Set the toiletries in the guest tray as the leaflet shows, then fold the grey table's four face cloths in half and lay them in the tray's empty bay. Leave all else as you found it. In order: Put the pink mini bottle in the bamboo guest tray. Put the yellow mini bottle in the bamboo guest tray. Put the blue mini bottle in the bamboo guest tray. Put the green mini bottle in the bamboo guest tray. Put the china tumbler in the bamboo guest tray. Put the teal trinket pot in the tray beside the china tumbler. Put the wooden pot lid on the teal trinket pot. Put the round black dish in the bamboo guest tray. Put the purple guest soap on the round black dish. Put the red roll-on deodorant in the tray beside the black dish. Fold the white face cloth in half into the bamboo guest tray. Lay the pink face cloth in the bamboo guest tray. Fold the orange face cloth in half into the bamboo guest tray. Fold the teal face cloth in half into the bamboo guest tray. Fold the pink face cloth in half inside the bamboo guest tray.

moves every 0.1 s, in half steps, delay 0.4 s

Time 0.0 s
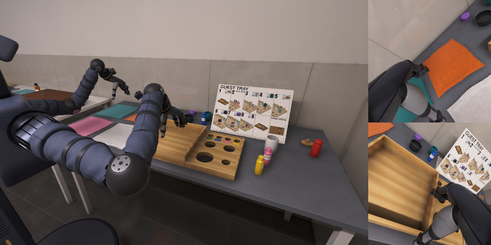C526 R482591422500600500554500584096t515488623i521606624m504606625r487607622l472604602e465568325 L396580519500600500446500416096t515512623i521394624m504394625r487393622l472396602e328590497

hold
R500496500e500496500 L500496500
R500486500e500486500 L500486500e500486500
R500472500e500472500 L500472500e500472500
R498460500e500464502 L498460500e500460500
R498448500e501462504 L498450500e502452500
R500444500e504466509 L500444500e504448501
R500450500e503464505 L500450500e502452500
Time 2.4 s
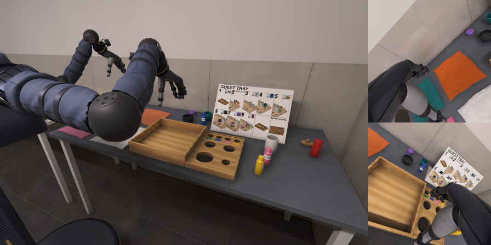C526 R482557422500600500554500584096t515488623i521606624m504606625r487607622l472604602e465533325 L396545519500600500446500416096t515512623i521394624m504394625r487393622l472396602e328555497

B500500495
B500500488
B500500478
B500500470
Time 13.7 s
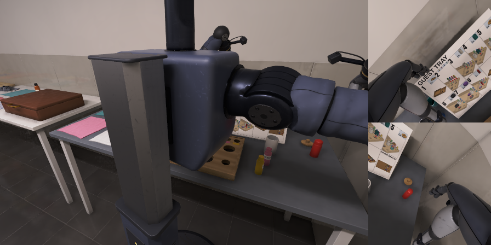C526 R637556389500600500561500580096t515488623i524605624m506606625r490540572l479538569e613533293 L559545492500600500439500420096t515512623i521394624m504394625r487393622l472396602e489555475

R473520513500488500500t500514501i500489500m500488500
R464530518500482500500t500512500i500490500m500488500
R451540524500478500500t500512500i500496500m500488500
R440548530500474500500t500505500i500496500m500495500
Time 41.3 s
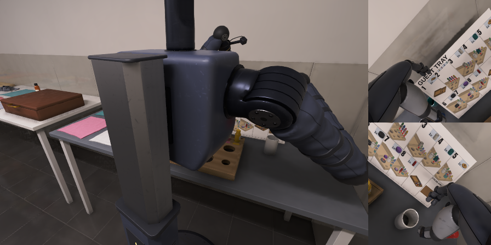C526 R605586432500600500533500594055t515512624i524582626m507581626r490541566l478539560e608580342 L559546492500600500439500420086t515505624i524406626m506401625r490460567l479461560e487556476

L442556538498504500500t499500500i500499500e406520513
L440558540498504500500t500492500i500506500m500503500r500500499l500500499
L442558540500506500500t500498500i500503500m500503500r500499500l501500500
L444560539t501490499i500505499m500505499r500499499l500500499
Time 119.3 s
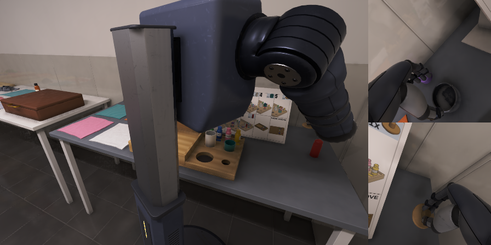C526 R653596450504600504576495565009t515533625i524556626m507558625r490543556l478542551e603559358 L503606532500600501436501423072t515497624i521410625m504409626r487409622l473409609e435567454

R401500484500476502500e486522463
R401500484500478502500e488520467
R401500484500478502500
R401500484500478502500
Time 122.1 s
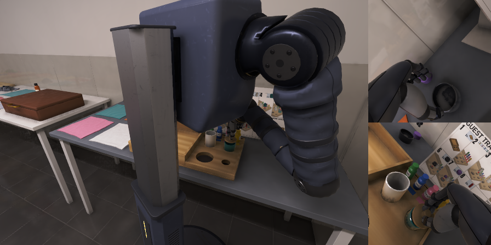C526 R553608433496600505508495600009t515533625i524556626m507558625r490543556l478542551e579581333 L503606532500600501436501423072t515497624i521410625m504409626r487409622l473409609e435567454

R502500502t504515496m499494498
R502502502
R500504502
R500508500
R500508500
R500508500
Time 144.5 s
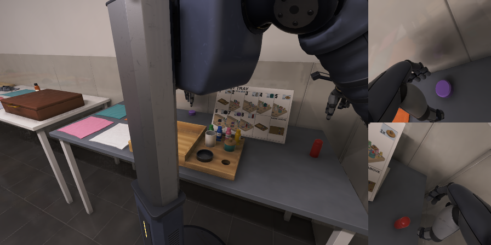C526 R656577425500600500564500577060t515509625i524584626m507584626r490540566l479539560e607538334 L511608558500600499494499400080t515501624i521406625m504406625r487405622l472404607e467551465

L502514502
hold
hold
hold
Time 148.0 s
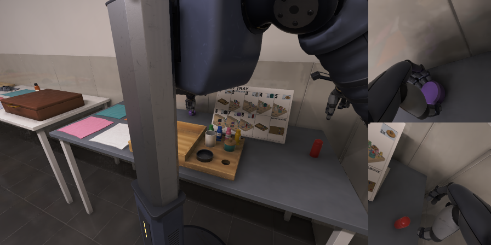C526 R656577425500600500564500577060t515509625i524584626m507584626r490540566l479539560e607538334 L513627561500600500496500400049t515486624i521423625m504421626r488427622l472425609e479549470

hold
L500490500
L498476498
L497460495
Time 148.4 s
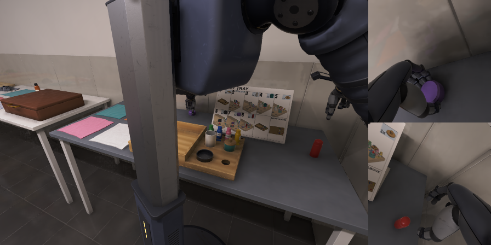C526 R656577425500600500564500577060t515509625i524584626m507584626r490540566l479539560e607538334 L513627561500600500496500400047t515484624i521423625m504422625r488428622l472426609e479549470

L497448493
L498438491
L496436487
L496442479500504500500e455504488
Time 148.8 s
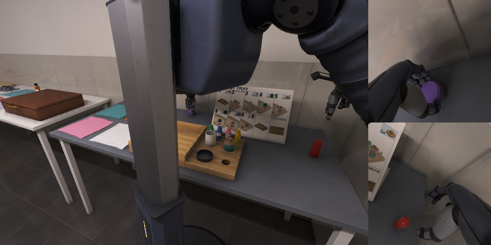C526 R656577425500600500564500577060t515509625i524584626m507584626r490540566l479539560e607538334 L512622561500600500496500400047t515485624i521423625m504422625r488429622l472427609e476550468

L494448466500508500500
L492460446498514500500
L491470427498520500500
L489486413500524500500t500484498i500510499m501506499
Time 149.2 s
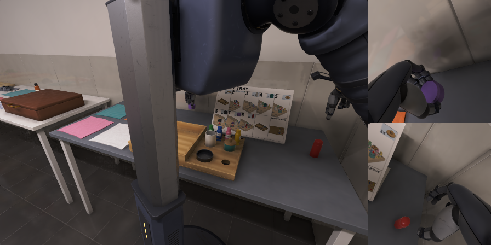C526 R656577425500600500564500577060t515509625i524584626m507584626r490540566l479539560e607538334 L512609558500600500495500400047t515485624i521423625m504422625r488429622l472427609e468551465

L489494406500526500500
L489502404498528500500
L489502404498528500500
L489502404498526500500
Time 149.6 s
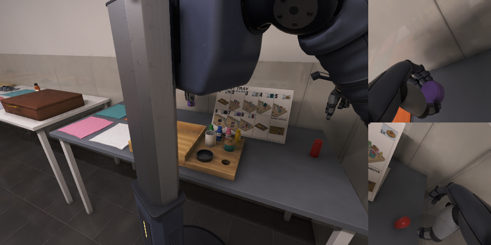C526 R656577425500600500564500577060t515509625i524584626m507584626r490540566l479539560e607538334 L509603541500600501480501402047t515485624i521423625m504422625r488429622l472427609e455553456

L489500404498526500500
L487500404498528500500
L487500404500528500500
L489500404500526500500
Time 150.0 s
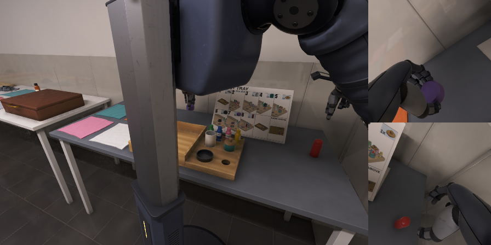C526 R656577425500600500564500577060t515509625i524584626m507584626r490540566l479539560e607538334 L507603523499600500463500407047t515485624i521423625m504422625r488429622l472427609e440552444

L489500404498526500500
L489500404498528500500
L489500404498528500500
L489502403498526500500
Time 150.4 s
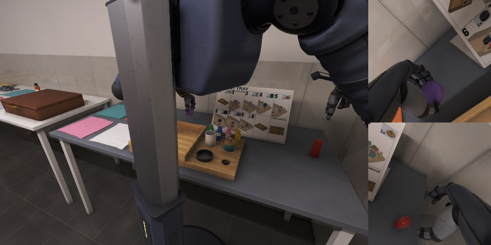C526 R656577425500600500564500577060t515509625i524584626m507584626r490540566l479539560e607538334 L505603503499600501445500416047t515485624i521423625m504422625r488429622l472427609e428547433

L489500404500526500500
L489500404500528500500
L489500404498528500500
L489500404498526500500
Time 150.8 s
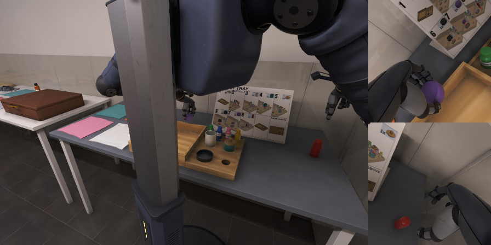C526 R656577425500600500564500577060t515509625i524584626m507584626r490540566l479539560e607538334 L502603482499600500430500429047t515485624i521423625m504422625r488429622l472427609e418539424

L489500404500526500500
L493500403500526500500
L501500405498526500500
L514502411498522500500
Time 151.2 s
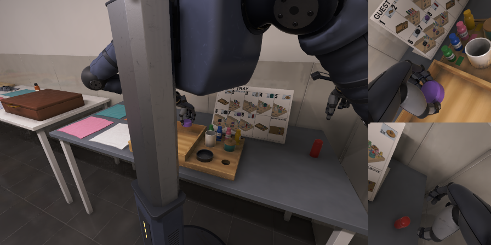C526 R656577425500600500564500577060t515509625i524584626m507584626r490540566l479539560e607538334 L500603459499600500415500447047t515485624i521423625m504422625r488429622l472427609e411530417

L525502417500520500500
L538502426500516500500
L547500431500514500500
L554500437500512500500
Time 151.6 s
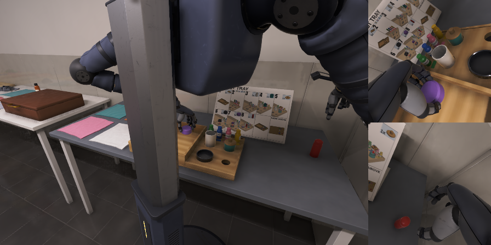C526 R655577425500600500564500577060t515509625i524584626m507584626r490540566l479539560e607538334 L501603442499600500408500461047t515485624i521423625m504422625r488429622l472427609e408525410

L557502441502510500500
L552506449500508500500
L544508457500506500500e531530487
L530518469500504500500t502484497m500506499e521524510
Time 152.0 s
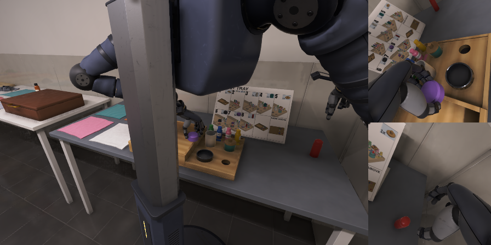C526 R656577425500600500564500577060t515509625i524584626m507584626r490540566l479539560e607538334 L510603427499600501404500471047t515485624i521423625m504422625r488429622l472427609e413530402

L517526483e514518511
L507534493e511514506
L502534498e508510503
L500530498e506508503
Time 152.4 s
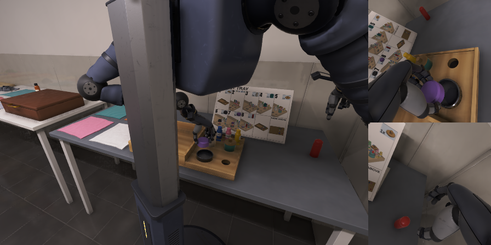C526 R656577425500600500564500577060t515509625i524584626m507584626r490540566l479539560e607538334 L520606417499600502403500475047t515485624i521423625m504422625r488429622l472427609e420537398

L500522500e504506501
L500512500e502502500
hold
hold
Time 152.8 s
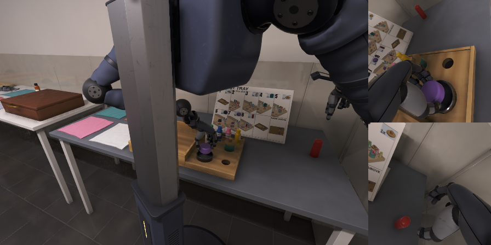C526 R656577425500600500564500577060t515509625i524584626m507584626r490540566l479539560e607538334 L521613416499600502403500476047t516484624i521423625m504422625r488429622l472427609e422540399

hold
L498504500
L498510500
L498512500
L500512502
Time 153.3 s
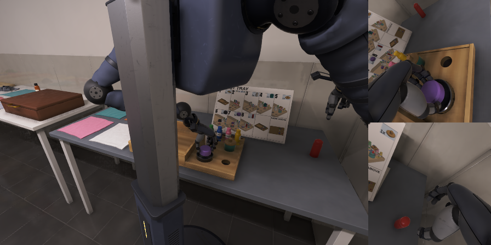C526 R656577425500600500564500577060t515509625i524584626m507584626r490540566l479539560e607538334 L521614416499600502403500476047t516484624i521423625m504422625r488429622l472427609e423540399

L498512502
L498510500
L500506500
hold
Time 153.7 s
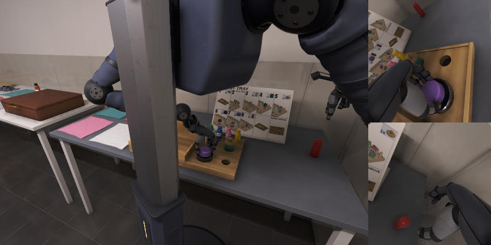C526 R656577425500600500564500577060t515509625i524584626m507584626r490540566l479539560e607538334 L520617416499600502403500476047t516484624i521423625m504422625r488429622l472427609e423540399

hold
hold
Lt500492499i499505499m500503499
Lt501500500i500501500m500501500
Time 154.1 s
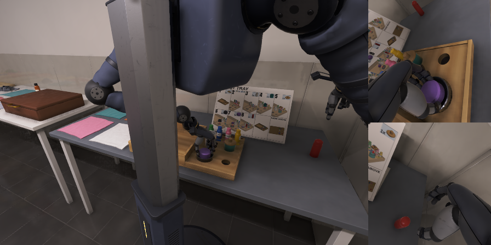C526 R656577425500600500564500577060t515509625i524584626m507584626r490540566l479539560e607538334 L520618416499600502403500476047t516484624i521423625m504422625r488429622l472427609e423541399

Lt500501500i500498500m500498500r500498500l500498500
Lt500502500i500497500m500497500r500497500l500497500
Lt500503500i500496500m500496500r500495500l500495500
Lt500508500i500493500m500493500r500488500l500488500
Lt500510500i500490500m500491500r500485500l501486500
Lt499508500r500486500l501489499
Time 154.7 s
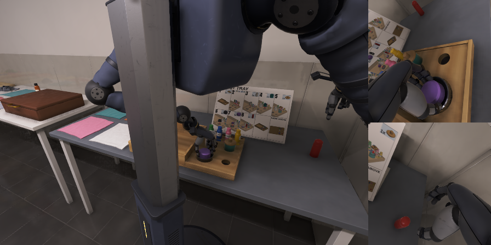C526 R656577425500600500564500577060t515509625i524584626m507584626r490540566l479539560e607538334 L520618416499600502403500476051t516487624i521421626m504420626r488427622l472425609e423541399

hold
Ll500497499
Ll500499500
hold
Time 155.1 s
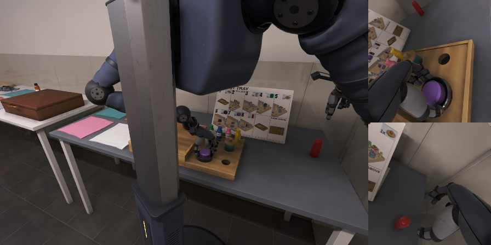C526 R656577425500600500564500577060t515509625i524584626m507584626r490540566l479539560e607538334 L520618416499600502403500476069t515496624i521411626m504411626r487412622l473411609e423541399

Ll500499500
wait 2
L500490500
L500478500
L500464500
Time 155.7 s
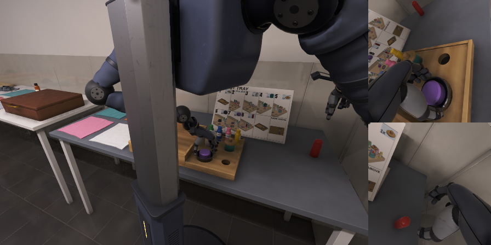C526 R656577425500600500564500577060t515509625i524584626m507584626r490540566l479539560e607538334 L520618416499600502403500476072t515497624i521410625m504410625r487409622l473408608e423541399

L498452500
L495444503
L492442511500498500500
L481450525500494500500
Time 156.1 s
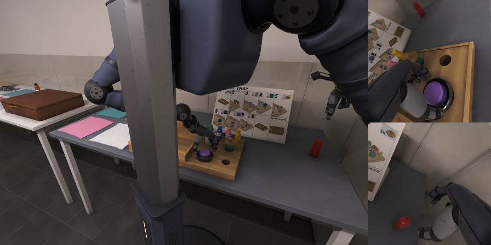C526 R656577425500600500564500577060t515509625i524584626m507584626r490540566l479539560e607538334 L520614416499600502403500476072t515497624i521410625m504410625r487409622l473408608e422540399

L468460541500490500500
L455472557500486500500
L447484570500482500500
L444490573500480500500
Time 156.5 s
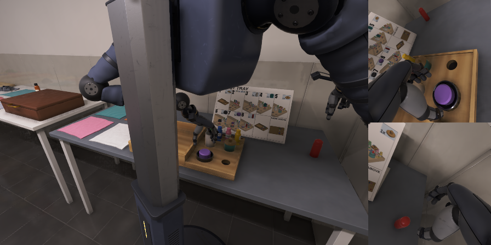C526 R656577425500600500564500577060t515509625i524584626m507584626r490540566l479539560e607538334 L517601420499600502404500473072t515497624i521410625m504410625r487409622l473408608e418536400

L442490573500480500500
L442488573500480500500
L442488573500480500500
L444490573500480500500e476460518
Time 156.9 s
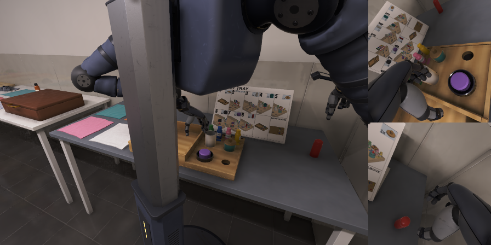C526 R655577425500600500564500577060t515509625i524584626m507584626r490540566l479539560e607538334 L506597435500600501408500460072t515497624i521410625m504410625r487409622l473408608e410527405

L444490573500482500500e492478476
L444490571500482500500e508498445
L445490565500482500500e511504449
L453490555500484500500e507502473
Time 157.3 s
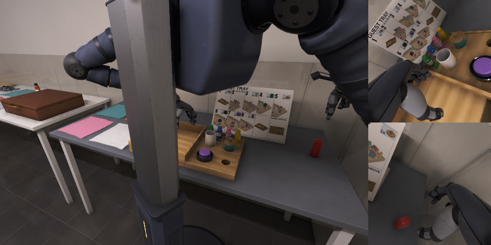C526 R656577425500600500564500577060t515509625i524584626m507584626r490540566l479539560e607538334 L495595448500600500414500449072t515497624i521410625m504410625r487409622l473408608e404518411

L463492546500488500500e504502489
L475496534502490500500e503502496
L484498521e500500498
L492498509
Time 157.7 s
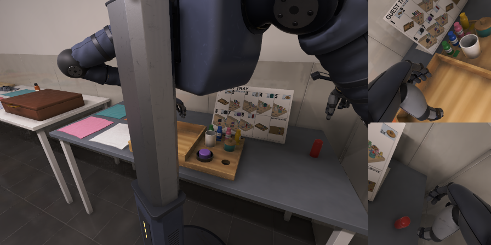C526 R656577425500600500564500577060t515509625i524584626m507584626r490540566l479539560e607538334 L483593463500600500422500438072t515497624i521410625m504410625r487409622l473408608e405517402

hold
hold
hold
R500510500
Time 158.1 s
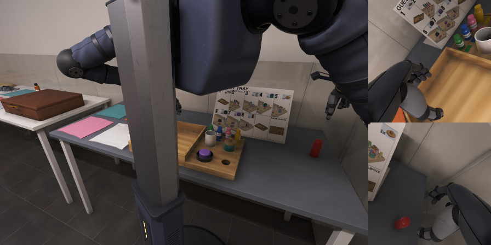C526 R655577425500600500564500577060t515509625i524584626m507584626r490540566l479539560e607538334 L480592467500600500424500435072t515497624i521410625m504410625r487409622l473408608e405517402

R500522500
R500540500 L500500500
R500552500
R498562498
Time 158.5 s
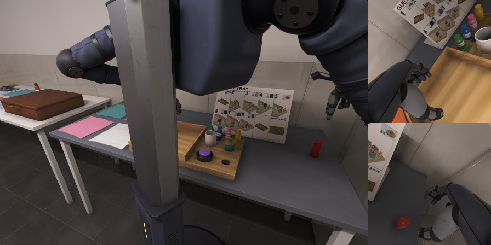C526 R656577425500600500564500577060t515509625i524584626m507584626r490540566l479539560e607538334 L480592467500600501424500435072t515497624i521410625m504410625r487409622l473408608e405517402

R498566500
R500568500
R500568500
R500568500
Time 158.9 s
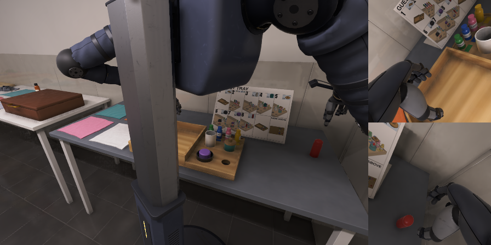C526 R656588425500600500564500577060t515509625i524584626m507584626r490540566l479539560e605541335 L480592467500600501424500435072t515497624i521410625m504410625r487409622l473408608e405517402

R500566500
R500562498
R498556500
R500542500
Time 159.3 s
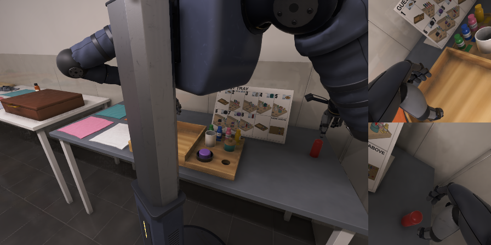C526 R656604425500600500564500577060t515509625i524584626m507584626r490540566l479539560e601544337 L480592467500600501424500435072t515497624i521410625m504410625r487409622l473408608e405517402

R500528500
hold
R500504500
hold
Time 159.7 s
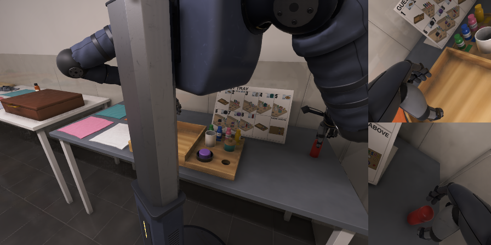C526 R655614425500600500563500577060t515509625i524584626m507584626r490540566l479539560e599546341 L480592467500600501424500435072t515497624i521410625m504410625r487409622l473408608e405517402

hold
Rt500506500i500496500m500495500
hold
Rt500506500i500495500m500495500
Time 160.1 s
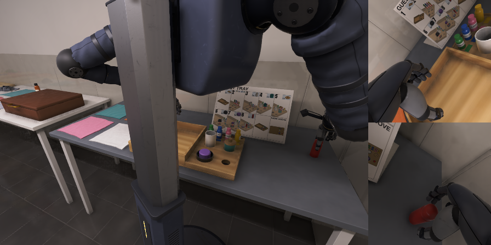C526 R656616425500600500564500577060t515509625i524584626m507584626r490540566l479539560e598546342 L480592467500600501424500435072t515497624i521410625m504410625r487409622l473408608e405517402

Rt500504500i500495500m500494500
Rt500504500i500495500m500494500
Rt500504500i500495500m500494500
Rt500504500i500494500m500494500
Rt500504500i500494500m500494500
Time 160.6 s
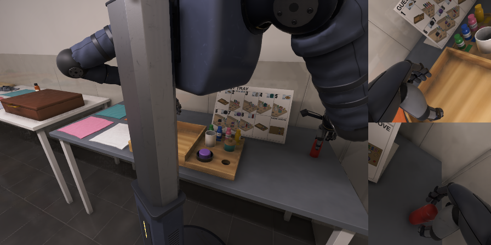C526 R656616425500600500564500577049t515515625i524580626m507579626r490540566l479539560e598546342 L480592467500600501424500435072t515497624i521410625m504410625r487409622l473408608e405517402

Rt500504500i500494500m500494500
Rt500505500i500494500m500494500
Rt500505500i500494500m500499500
Rt500501499i500498499m500498499
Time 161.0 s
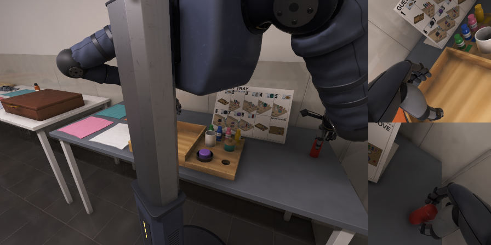C526 R656616425500600500564500577038t515519625i524573626m507571626r490540566l479539560e598546342 L480592467500600501424500435072t515497624i521410625m504410625r487409622l473408608e405517402

Rt500508498i499496499m499495498r500500499l500500499
Rt501515497i499493498m499491497r500500497l500500497
Rt501518496i499492498l501500497
Rm500492497r500500497
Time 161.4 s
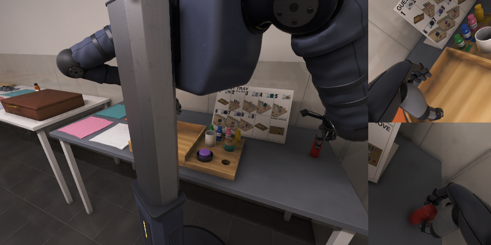C526 R656616425500600500564500577031t515522625i524568626m507567626r490540566l479539560e598546342 L480592467500600501424500435072t515497624i521410625m504410625r487409622l473408608e405517402

Rt501517496i499492498m500491497r500500497l501501497
hold
Rr500500497
R498498500r499500497l500500498
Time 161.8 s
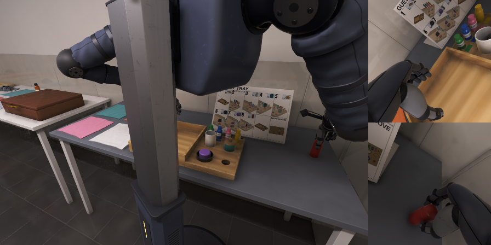C526 R656616425500600500564500577029t515523624i524567625m506566626r490540563l479539557e598546342 L480592467500600501424500435072t515497624i521410625m504410625r487409622l473408608e405517402

R498490500
R496478497t502518496i498491498r500501497l500500498
R492460497
R489448496
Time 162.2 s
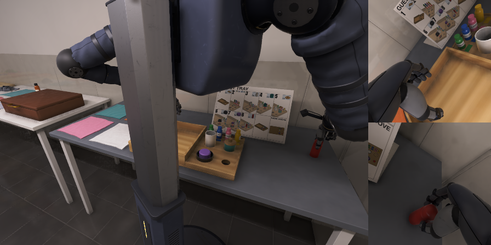C526 R656616425500600500564500577029t515523624i524567625m506566626r491540560l480540555e598546342 L480592467500600501424500435072t515497624i521410625m504410625r487409622l473408608e405517402

R478442496500498500500t502520495i499490497m500490496r499501499l500501499
R467444494500494500500r499501499
R445458492500490500500t501520495
R425474488500486500500r500501499l500501499e490508453
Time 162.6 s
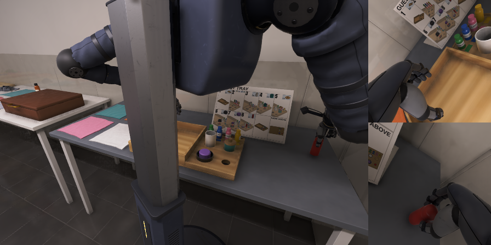C526 R654610425500600500564500577029t515523624i524567626m506566626r491541557l479540552e599546338 L480592467500600500424500435072t515497624i521410625m504410625r487409622l473408608e405517402

R409488485500482502500
R404496482500480502500
R399500484500480500500
R399500484500480500500
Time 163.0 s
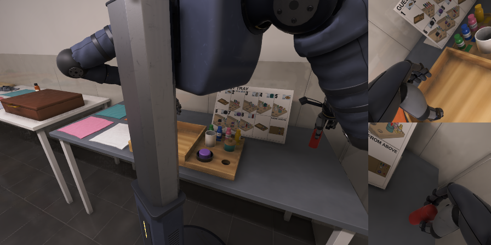C526 R643599423501600501558499581029t515523624i524566625m507566625r490542556l478541551e598547329 L480592467500600500424500435072t515497624i521410625m504410625r487409622l473408608e405517402

R401500484500480502500
R401500484498480502500
R401500484498480500500
R401500486500480500500
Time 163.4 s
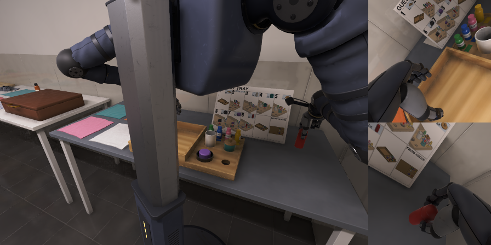C526 R624599420501600501547499588029t515523624i524566625m507566625r490542556l478542551e593550319 L480592467500600501424500435072t515497624i521410625m504410625r487409622l473408608e405517402

R399500484500480500500
R401500484500480500500
R401500484500480502500
R401500484500480502500
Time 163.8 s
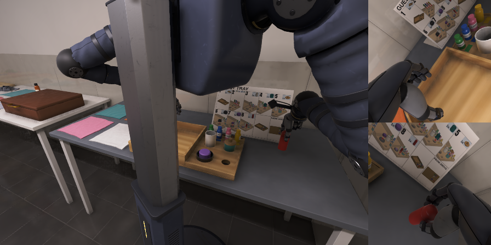C526 R603599416501600500534499594029t515523624i524566625m507566625r490542556l478542551e587552313 L480592467500600501424500435072t515497624i521410625m504410625r487409622l473408608e405517402

R399500484500480500500
R399500484500480500500e474508489
R401498486500480500500e475508493
R403498486500482500500e470510495
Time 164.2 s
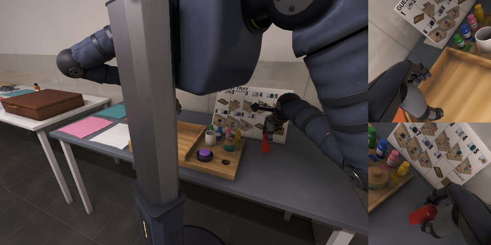C526 R582599413501600500520499598029t515523624i524566625m507566625r490542556l478542551e581554308 L480592467500600501424500435072t515497624i521410625m504410625r487409622l473408608e405517402

R411500486500482500500t503520495r500501500
R423504486500484500500
R441512491500488502500
R460520495500492502500
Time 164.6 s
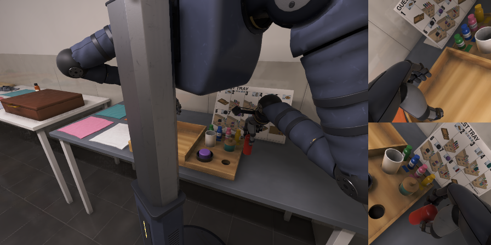C526 R561599409502600501505499600029t515523624i524566625m507566625r490542556l478542551e575556306 L480592467500600501424500435072t515497624i521410625m504410625r487409622l473408608e405517402

R476528498
R486532499500498500500
R492530501
R496522501
